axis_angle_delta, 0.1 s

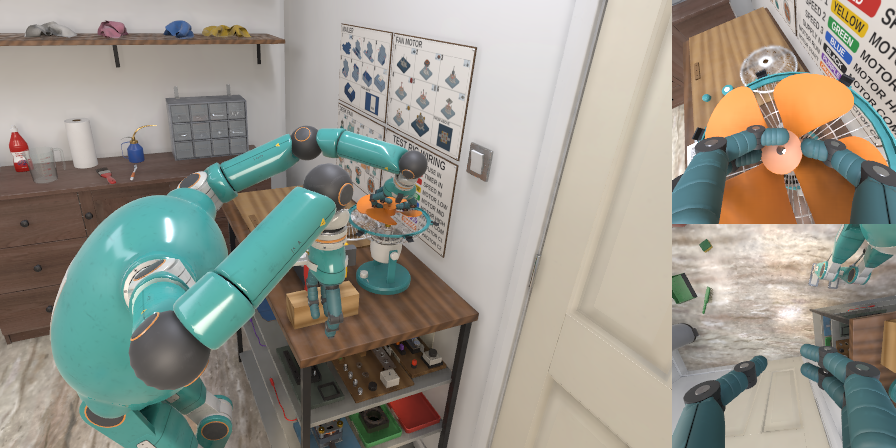R 360 -362 331, 1 0 -100, -17 99 -1, 36, tips 0 -27 145, 12 26 147, -12 26 146. L 614 256 252, -5 63 -78, 97 -14 -18, 23, tips 0 25 130, 12 -3 128, -12 -28 131. Base. Camera 287 -989 821, 12 89 -44, 99 -12 3

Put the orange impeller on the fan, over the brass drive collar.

right position: 0.0 0.0 0.0; thumb: 0.0 0.0 0.0; index: 0.0 0.0 -0.1; middle: 0.0 0.0 0.0
left position: 0.0 0.0 -0.2; gripper: 0.9; thumb: 0.0 -0.6 -0.2; index: 0.0 0.0 0.0; middle: 0.0 0.8 -0.2
base: 0.0 0.0 0.0
